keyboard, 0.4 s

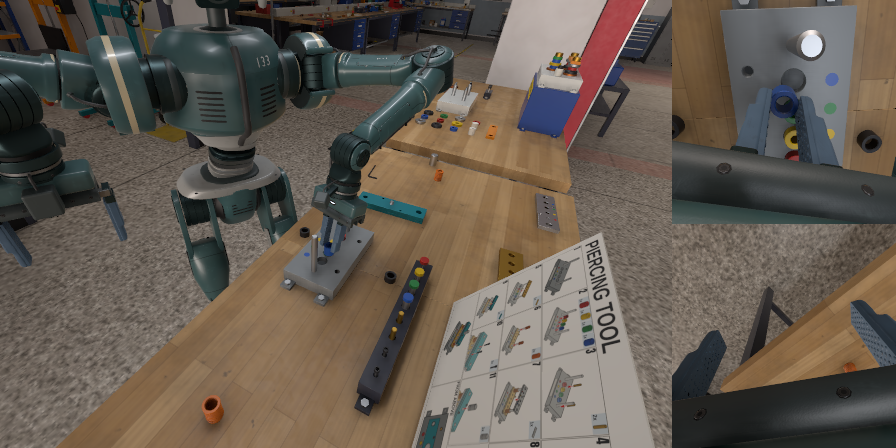R -374 343 370, -1 100 0, 84 1 54, 110. L 16 469 543, -13 98 -15, -74 1 68, 23. Base. Camera 549, 4 61 79, 100 -6 0

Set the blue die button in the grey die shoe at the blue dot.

L> a13 f9 s2 x10
